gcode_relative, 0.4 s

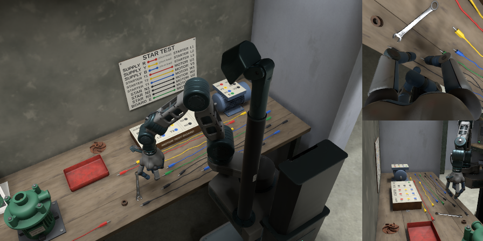R 349 355 866, 0 0 -100, -16 -99 0, 0, tips 0 -35 157, 20 0 158, 0 -23 98, -20 0 157. Base. Camera -532 624 2006, 67 -32 -67, -49 -87 -7

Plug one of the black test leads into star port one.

G91 G1 X-66.9 Y51.6 Z-25.2 A0.1 B0.0 C8.7 S0.0
